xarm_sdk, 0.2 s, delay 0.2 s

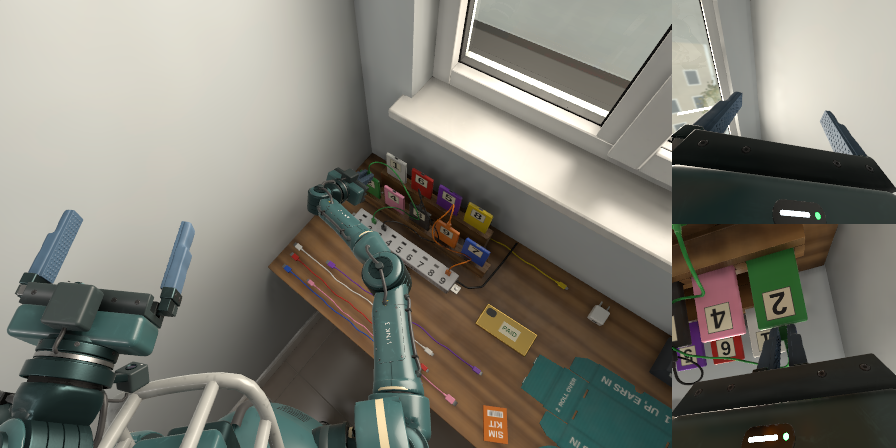R 723 -270 168, 55 -63 -55, 75 66 0, 11. L 323 -1 802, 97 -20 -11, 22 95 21, 110. Base. Camera 120 -249 1142, 43 8 -90, -13 -98 -15
right.set_servo_cartesian([722.5, -270.3, 168.4, 179.9, 56.7, 131.1])
right.set_gripper_position(87)
left.set_servo_cartesian([322.9, -0.7, 802.1, 117.7, 76.4, 105.6])
left.set_gripper_position(850)
base.move(0.0, 0.0, 0.0)

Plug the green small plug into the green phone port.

right.set_servo_cartesian([722.3, -270.9, 168.4, 179.7, 56.9, 130.9])
right.set_gripper_position(203)
left.set_servo_cartesian([322.5, -0.9, 802.2, 117.6, 76.3, 105.5])
base.move(0.1, 0.0, 0.0)
